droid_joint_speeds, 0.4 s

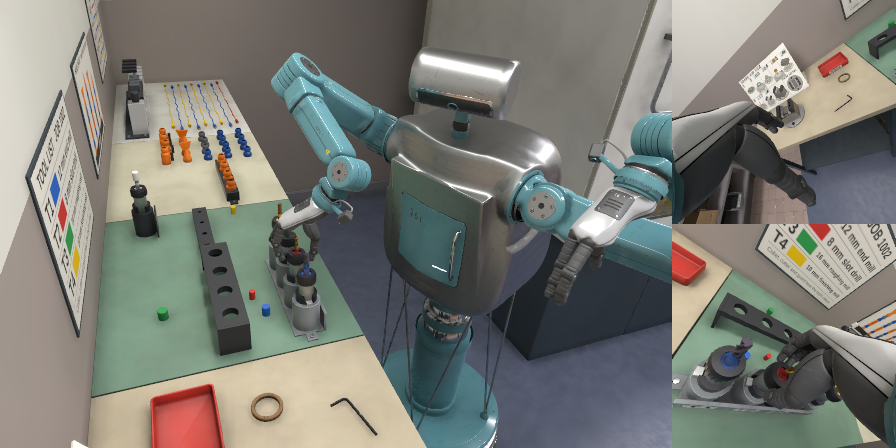R joints 138 13 -118 113 91 -87 136, 474 -99 986, 0 0 -100, 72 -70 0, 46, tips 15 16 125, 24 77 126, 6 77 125. L joints 36 90 34 120 102 -109 32, 339 411 1181, 0 0 -100, -100 0 0, 96, tips 15 12 123, 21 -106 124, 4 -106 125. Torso joints 234. Base. Camera 980 618 1604, -56 -65 -52, -77 63 4

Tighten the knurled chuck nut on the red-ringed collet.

[0.00, 0.75, -0.04, 0.52, -0.78, 0.94, -1.64, 0.52, 0.000, 0.000, 0.000, 0.000, 0.000, 0.000, 0.000, 0.000, 0.000, 0.00, 0.00, 0.00, 0.00, 0.00, 0.00, 0.00, 0.00, 0.000, 0.000, 0.000, 0.000, 0.000, 0.000, 0.000, 0.000, 0.000, 0.001, 0.000, 0.000, 0.000]
